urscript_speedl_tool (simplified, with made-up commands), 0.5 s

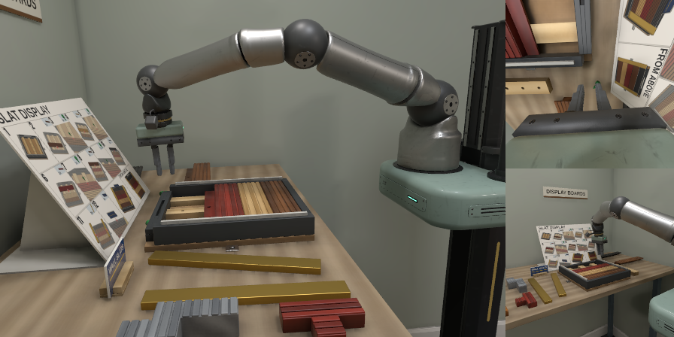R -231 222 940, 2 99 12, -99 4 -15, 21. Base. Camera 1150, -1 23 97, 100 3 0

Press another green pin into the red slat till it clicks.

speedl(in_tool([-0.032, 0.026, 0.027, -0.02, 0.13, 0.71]), a=5)
rq_move(206)
set_base([0.000, 0.000, 0.000])
